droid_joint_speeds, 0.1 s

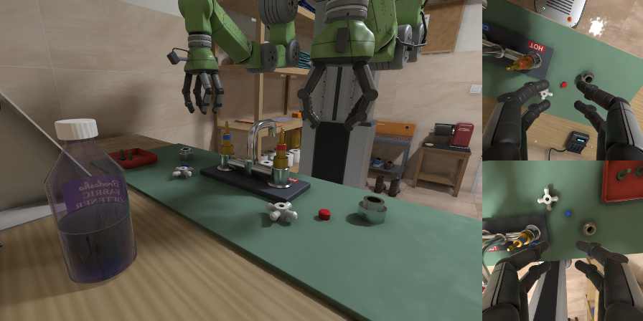R joints -3 -23 91 48 114 155 -148, 477 -177 174, 0 1 -100, -9 -100 -1, 40, tips 18 -28 146, 18 28 146, -18 28 146, -18 -28 146. L joints -1 -15 83 49 110 160 39, 496 186 174, 0 0 -100, -31 95 -1, 41, tips 18 28 146, 18 -29 147, -18 -28 146, -18 28 146. Torso joints 826. Base. Camera 911 328 228, -73 -62 -30, -65 76 0

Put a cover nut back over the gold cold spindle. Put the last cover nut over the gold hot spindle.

[0.55, 0.12, -0.28, 0.03, 0.28, -0.27, -0.18, 0.68, 0.000, 0.000, 0.000, 0.000, 0.000, 0.000, 0.000, 0.000, 0.000, 0.000, 0.000, 0.000, 0.54, -0.02, -0.30, 0.27, 0.15, -0.16, 0.10, 0.67, 0.000, 0.000, 0.000, 0.000, 0.000, 0.000, 0.000, 0.000, 0.000, 0.000, 0.000, 0.000, -0.001, 0.000, 0.000, 0.00]
